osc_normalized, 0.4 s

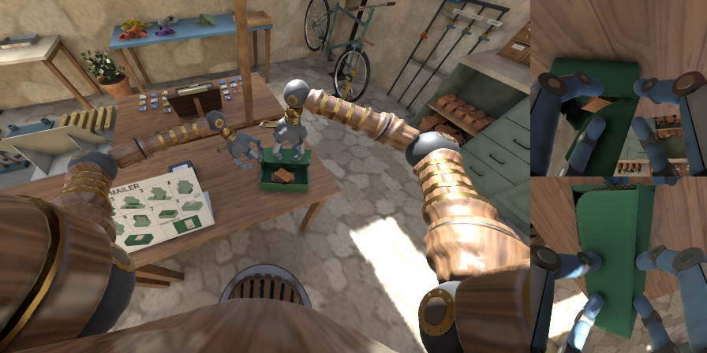R 663 -36 1025, 4 0 -100, 73 -68 3, 68, tips 0 -44 179, 44 -1 179, 0 44 179, -43 -1 178. L 691 122 918, 7 -51 -86, 62 69 -37, 60, tips 0 40 179, 39 0 179, 0 -39 179, -39 0 179. Base. Camera 109 9 1626, 56 6 -83, 10 -99 0

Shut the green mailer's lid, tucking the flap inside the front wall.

[-0.017, 0.003, -0.021, 0.000, 0.000, 0.000, 0.31, 0.000, 0.000, 0.000, 0.000, 0.000, 0.000, 0.000, 0.000, 0.000, 0.000, 0.000, 0.000, -0.003, -0.014, -0.006, 0.000, 0.000, 0.000, 0.39, 0.000, 0.000, 0.000, 0.000, 0.000, 0.000, 0.000, 0.000, 0.000, 0.000, 0.000, 0.000, 0.000, 0.000, 0.000]
